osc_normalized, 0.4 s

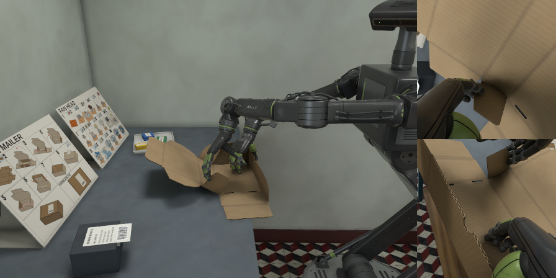R 515 -80 22, -14 0 -99, 75 66 -10, 81, tips 17 -3 124, 21 94 126, 4 93 124, -13 89 122, -27 89 109. L 599 102 92, -39 38 -84, -92 -17 35, 96, tips 15 19 120, 22 -112 120, 3 -113 122, -12 -113 118, -28 -110 98. Base. Camera 610 1115 605, 5 -93 -36, -100 -4 -2

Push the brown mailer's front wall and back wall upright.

[-0.002, -0.001, 0.001, 0.000, 0.000, 0.000, -0.62, -0.002, 0.015, 0.004, 0.000, 0.000, 0.000, 0.000, 0.000, 0.000, 0.000, 0.000, 0.000, 0.000, 0.000, 0.000, -0.166, -0.031, 0.001, 0.002, -0.012, -0.002, -1.00, 0.000, 0.000, 0.000, 0.000, 0.000, 0.000, 0.002, 0.006, 0.006, 0.000, 0.000, 0.000, 0.000, 0.000, 0.000, 0.000, 0.000, 0.000]
